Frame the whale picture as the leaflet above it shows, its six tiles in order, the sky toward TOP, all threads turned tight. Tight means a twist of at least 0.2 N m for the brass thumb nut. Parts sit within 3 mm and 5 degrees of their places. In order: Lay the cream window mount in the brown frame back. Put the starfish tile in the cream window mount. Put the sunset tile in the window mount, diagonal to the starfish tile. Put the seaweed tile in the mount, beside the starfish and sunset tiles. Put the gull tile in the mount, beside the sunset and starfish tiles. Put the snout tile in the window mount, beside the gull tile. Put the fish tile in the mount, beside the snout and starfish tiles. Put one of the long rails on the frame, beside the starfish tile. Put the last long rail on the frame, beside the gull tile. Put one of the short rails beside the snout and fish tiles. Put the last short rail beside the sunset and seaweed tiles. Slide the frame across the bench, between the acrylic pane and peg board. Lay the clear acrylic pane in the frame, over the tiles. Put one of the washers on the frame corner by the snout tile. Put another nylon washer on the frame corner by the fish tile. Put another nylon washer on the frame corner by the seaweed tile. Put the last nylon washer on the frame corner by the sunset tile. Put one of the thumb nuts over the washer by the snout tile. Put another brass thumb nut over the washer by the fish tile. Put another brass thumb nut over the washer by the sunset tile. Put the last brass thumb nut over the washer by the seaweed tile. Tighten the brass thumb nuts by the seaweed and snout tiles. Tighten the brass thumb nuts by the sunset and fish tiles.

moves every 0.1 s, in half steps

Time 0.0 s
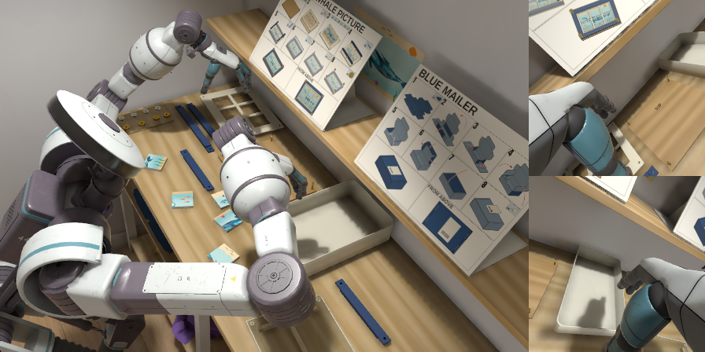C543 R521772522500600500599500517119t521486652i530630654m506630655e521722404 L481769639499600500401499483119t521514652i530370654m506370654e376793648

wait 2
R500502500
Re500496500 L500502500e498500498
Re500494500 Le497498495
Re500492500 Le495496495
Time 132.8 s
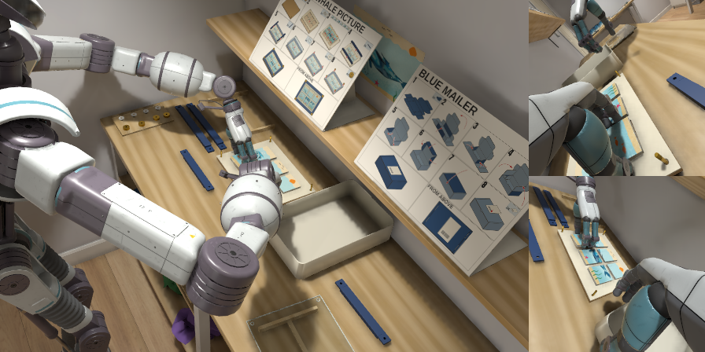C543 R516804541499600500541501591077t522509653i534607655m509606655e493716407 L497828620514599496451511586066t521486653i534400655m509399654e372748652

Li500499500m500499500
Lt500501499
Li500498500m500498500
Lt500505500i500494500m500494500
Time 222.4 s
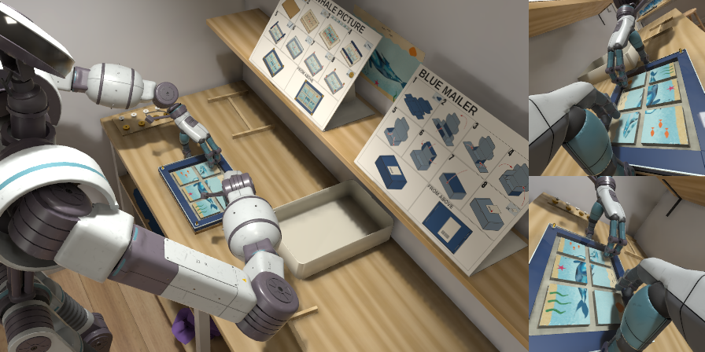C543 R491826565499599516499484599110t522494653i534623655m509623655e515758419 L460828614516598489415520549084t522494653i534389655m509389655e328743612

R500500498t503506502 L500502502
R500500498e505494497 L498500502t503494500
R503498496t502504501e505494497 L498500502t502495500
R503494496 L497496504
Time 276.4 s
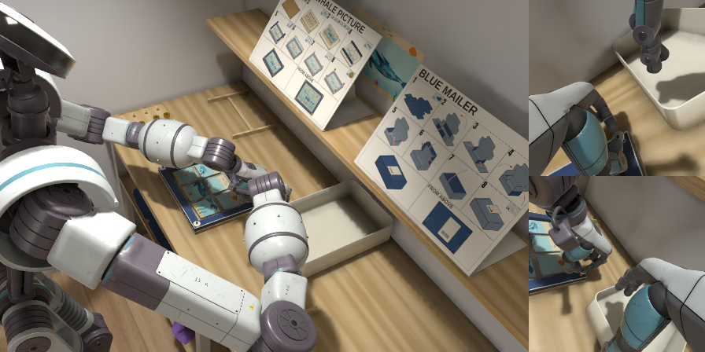C543 R522804528500600500540500591110t522493653i534623655m509623655e521740388 L508827566499600500414499448005t524461633i527427636m509444581e377776592

hold
hold
L500502500
L500504500
L500506500500500502500
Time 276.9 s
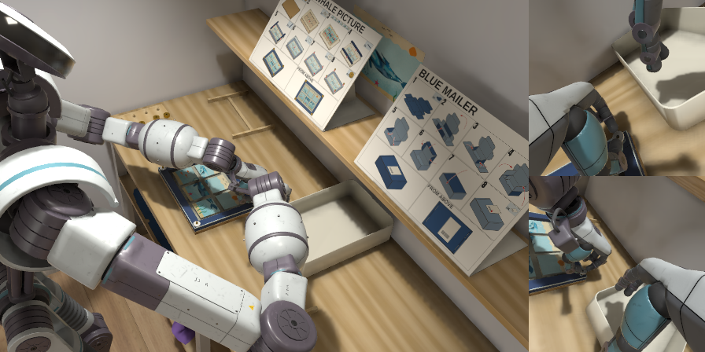C543 R522804528500600500540500591110t522493653i534623655m509623655e521740388 L508827566499600500414499448005t524461633i527427636m509444581e377777592

L502506500
L502504500
L500504500
hold
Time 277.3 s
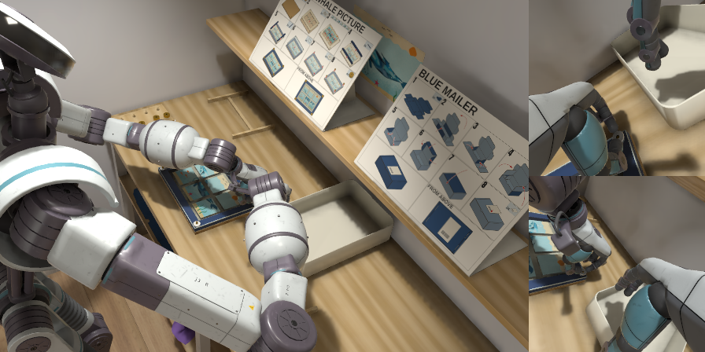C543 R522804528500600500540500591110t522493653i534623655m509623655e521740388 L508828566499600500414499448005t524461633i527427636m509444581e377777592

hold
hold
L500504500
L500506500
L500508500
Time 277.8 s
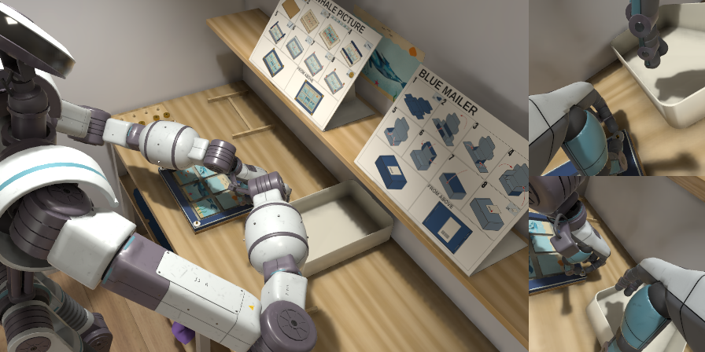C543 R522804528500600500540500591110t522493653i534623655m509623655e521740388 L508829566499600500414499448005t524461633i527427636m509444581e377777592

L500506500t500497499
Lt500499500i500501500
L500502500t500501500i500499500
hold
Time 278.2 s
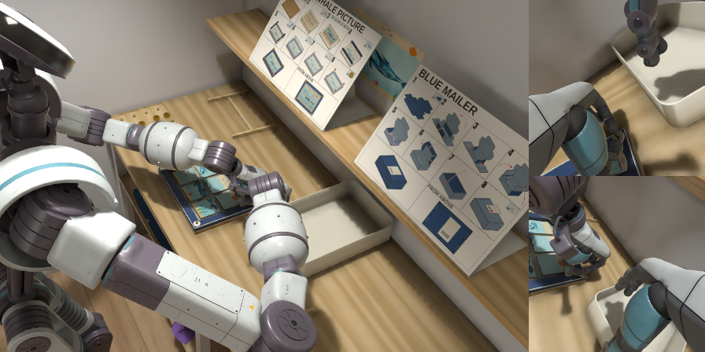C543 R522804528500600500540500591110t522493653i534623655m509623655e521740388 L508830566499600500414499448005t524461634i527427636m509444581e377777591

Lt500502500i500498500
Lt500503500i499494500m500501504
Lt500504500i499493500m500500507
Lt500502500m500500507
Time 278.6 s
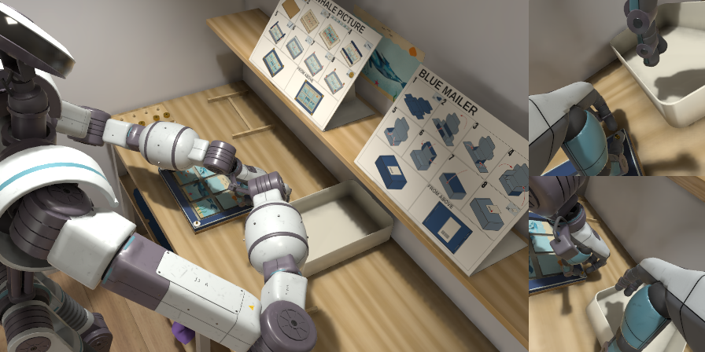C543 R522804528500600500540500591110t522493653i534623655m509623655e521740388 L508830566499600500414499448012t524465633i526421636m509445586e377777591

Lm500500507
Lt500499500m500501505
L500498500m500501504
L500492500
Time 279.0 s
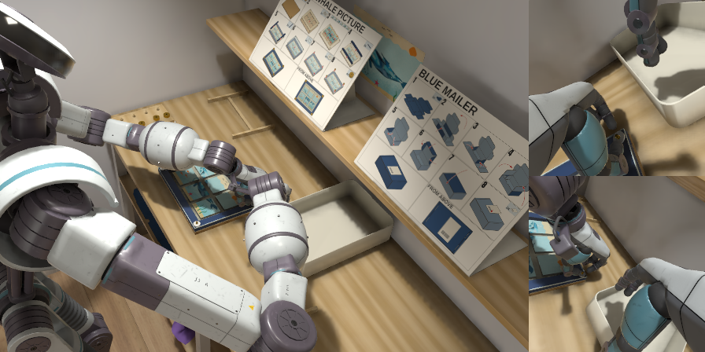C543 R522804528500600500540500591110t522493653i534623655m509623655e521740388 L508830566499600500414499448011t524464633i526419636m509446592e377777591

L500484500
L500468500e504486513
L500456500
L500454500m500500501
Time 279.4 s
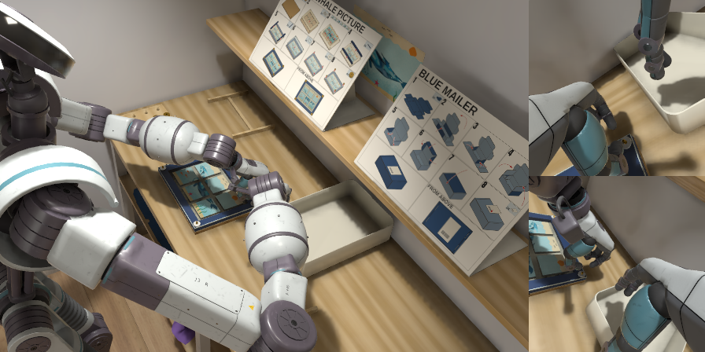C543 R522803528500600500540500591110t522493653i534623655m509623655e521740388 L508822566499600500414499448011t524464633i526419636m509446592e378775593

L498466498
L500478500
hold
hold
hold
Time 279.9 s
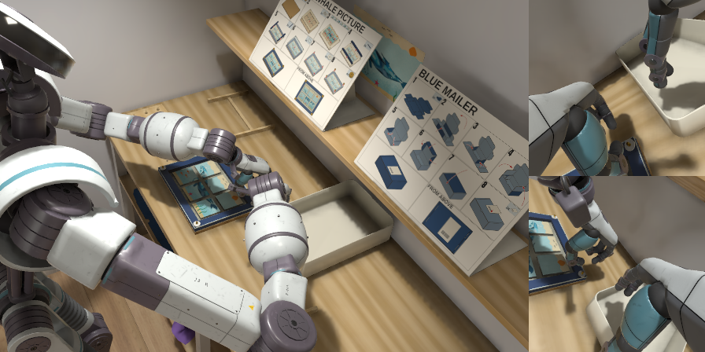C543 R522804528500600500540500591110t522493653i534623655m509623655e521740388 L508819566499600500414499448011t524464633i526419636m509446593e378774594

hold
Lt501504505i500495506m499500505
Lt501516515i500480516m499498524
Lt500534520i504462519m498472550
Lt498541514i507459511m500433554
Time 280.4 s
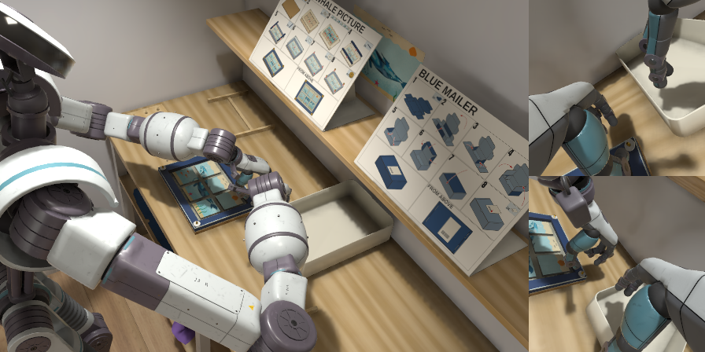C543 R522804528500600500540500591110t522493653i534623655m509623655e521740388 L508819566499600500414499448039t525480648i526398653m507443619e379774594

Lt499533504i506475502m501435536
Lt498518498i505491498m503452512
Li503496499m502478500
Lt498503499
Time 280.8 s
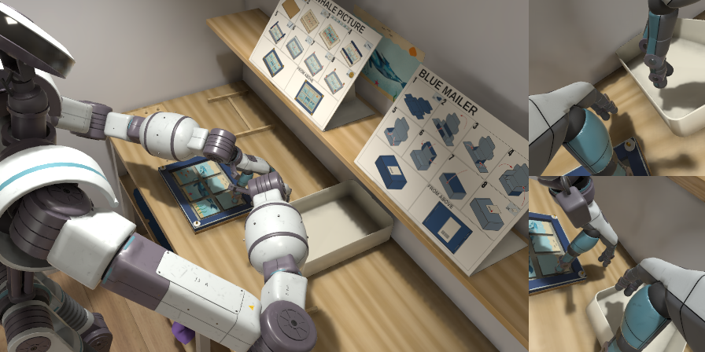C543 R522804528500600500540500591110t522493653i534623655m509623655e521740388 L508819566499600500414499448118t522512652i533373654m509375655e379774594

Lt499499501i501499500m500499500
L494498509500498500500t500492501i500508501m500506500
L484494522500494500500t500488501i500511501m500510500
L466490543500486500500t500488501i500512500m500511500
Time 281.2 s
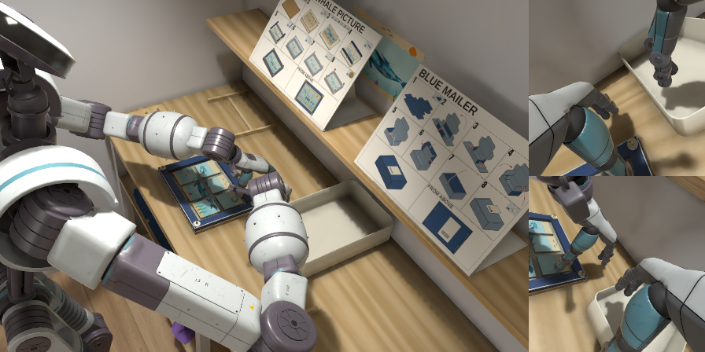C543 R522804528500600500540500591110t522493653i534623655m509623655e521740388 L508818568499600500415499447114t521510653i534376655m509375655e377773595

L448488566500478500500t500491501i500510500m500511500e451482524
L437486582500474500500t500495500i500510500m500511500e438474528
L431484594500470500500i500510500m500511500e434472527
L428482597500468500500t500500498i500511500m500511500e433472525
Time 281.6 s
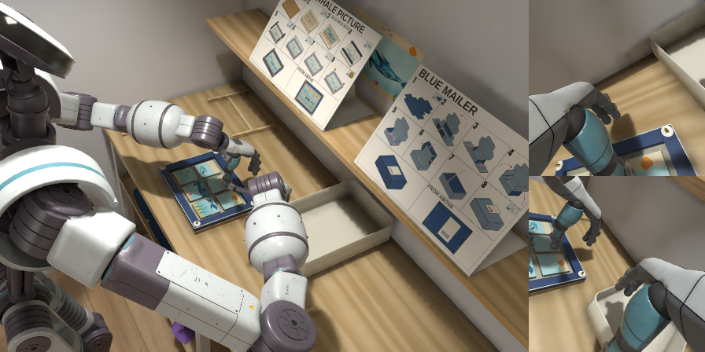C543 R522803528500600500540500592110t522493653i534623655m509623655e521740388 L495815585500600499427499432086t522497654i534391655m509391654e365769600

L426490597500468502500t500496499i500511500m500511500e435470523
L428488597500470502500t500492500i500511500m500511500e437468522
L428490597502468502500t500489500i500511500m500512500e440466520
L426496597502468502500t500489500i500511500m500512500e440468518
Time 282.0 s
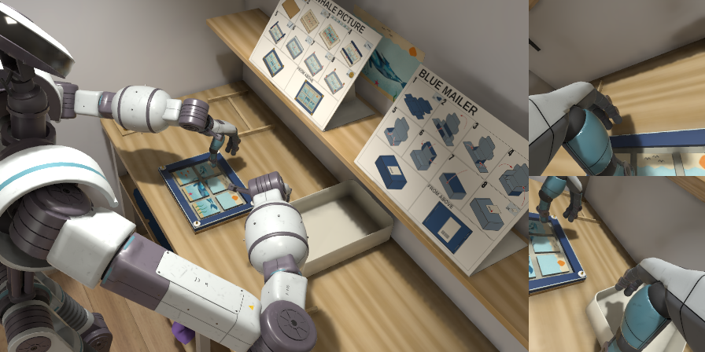C543 R522804528500600500540500591110t522493653i534623655m509623655e521740388 L479813605499600499445498417066t522491653i534405655m509404655e351762605

L428496597502468500500t500488500i500506500m500505500e442466516
L426500597500468500500t500489500i500505500m500504500
L426500597500468500500t500489500m500502500
L426506597502468502500t500501500m500502500
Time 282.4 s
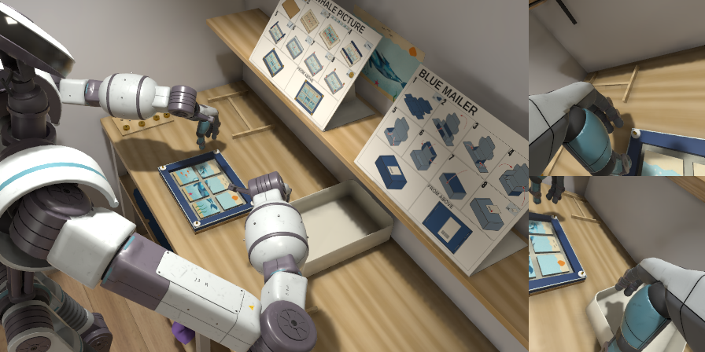C543 R522804528500600500540500591110t522493653i534623655m509623655e521740388 L466812624500600499463499407047t522479653i534412655m509411655e338755608

L428508597502468502500t500497499i500503499m500503499e460466509
L428510597502470502500t500499500i500500499m500501500e464466510
L428510599502470500500t500495500i500499500e466470508
L426518597500468500500t500495500m500499500e471478503
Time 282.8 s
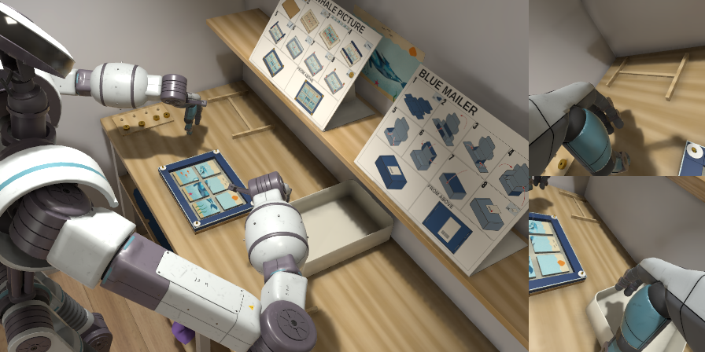C543 R522804528500600500540500591110t522493653i534623655m509623655e521740388 L448814647499600499488499401041t522475653i534414654m509413654e330748610

L428516597500468500500t500497500i500501500m500501500e477480502
L428518597502468500500t500495499i499503499m500502499e483484503
L427526593502468502500t499500500i500501500m500499500e487490502
L432524590502470502500t500499500i500499500m500499500
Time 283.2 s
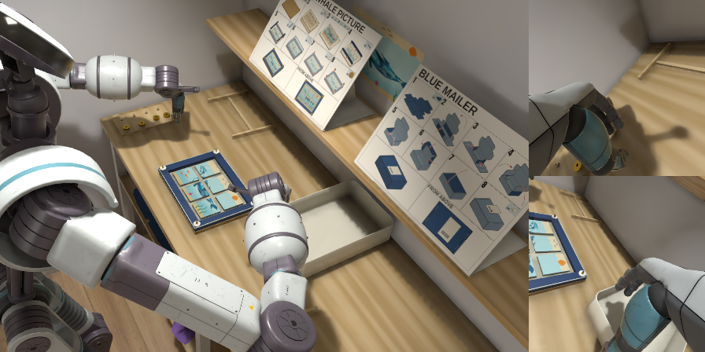C543 R522804528500600500540500592110t522493653i534623655m509623655e521741388 L432819668499600498512499401036t522471653i533415654m509414654e326745610

L438516589502472500500
L447522570502478500500
L464518546502484500500
L481508525
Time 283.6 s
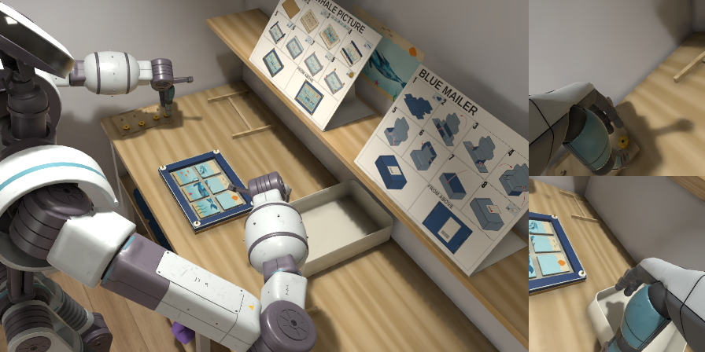C543 R522804528500600500540500592110t522493653i534623655m509623655e521740388 L421822683500600499528499404037t522471653i534413654m509413654e326745610

L494502509502498502500
hold
hold
hold
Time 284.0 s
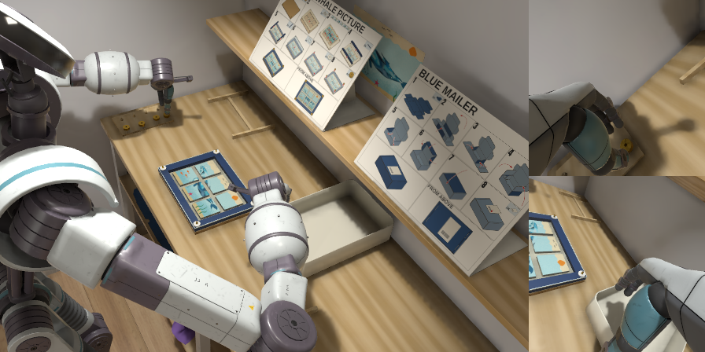C543 R522804528500600500540500591110t522493653i534623655m509623655e521740388 L421823684499600499529500404037t522471653i534413654m509413654e326745610

hold
L500512500
L500524500500500498500
L498536498
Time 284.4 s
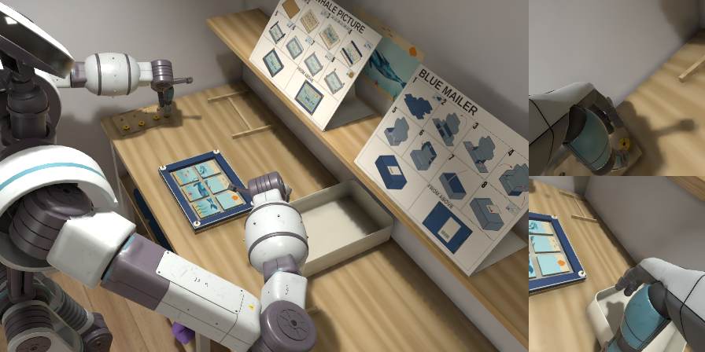C543 R522804528500600500540500591110t522493653i534623655m509623655e521740388 L421825684499600499529500404037t522471653i534413654m509413654e327746610

L500536500
L500530500
L500518500
L500510498
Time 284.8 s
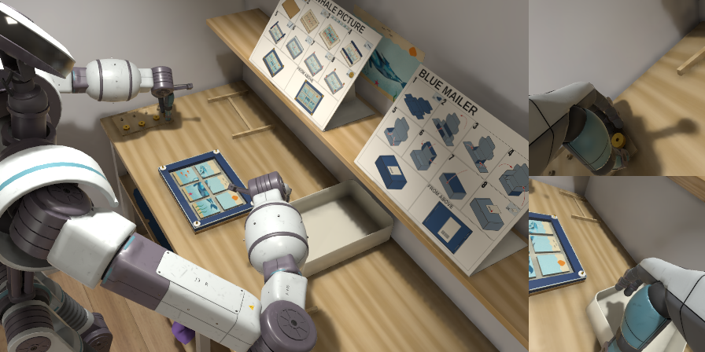C543 R522804528500600500540500592110t522493653i534623655m509623655e521740388 L421831684500600500529500404037t522471653i534413654m509413654e328749608

hold
hold
Lt500499500m500501500
Lt500496500i500504500m500505500
Lt500492500i500508500m500508500
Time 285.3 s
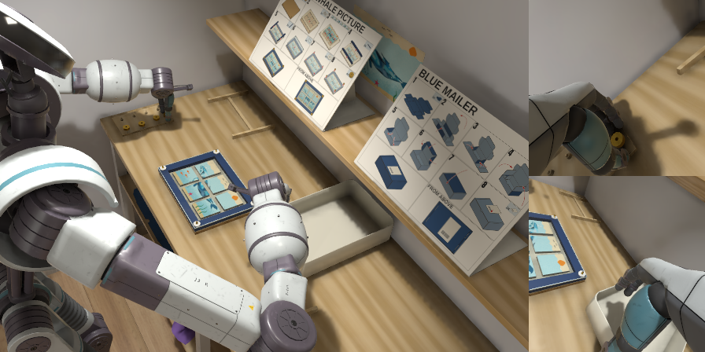C543 R522804528500600500540500591110t522493653i534623655m509623655e521740388 L421831684500600500529500404037t522470653i534413654m509414654e328750608

Lt500490500i500511500m500510500
Lt500492500i500510500m500504500
Lt500497500i500504500m500504500
Lt500497500i500502500
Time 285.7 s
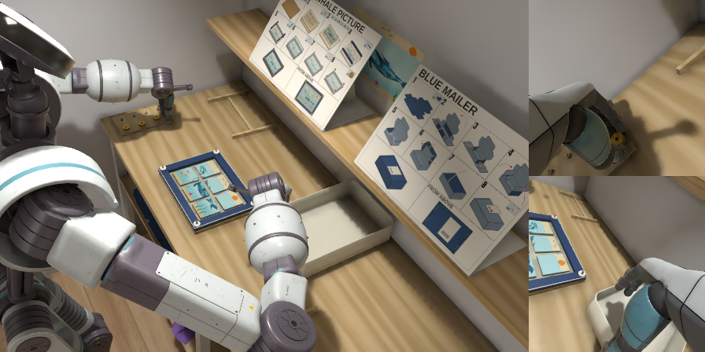C543 R522804528500600500540500591110t522493653i534623655m509623655e521740388 L421831684500600500529500404019t522463653i534424654m509422654e328750608

Lm500501500
Lt500493498i499503499m500502499
Lt501489497i499504499m500504498
hold
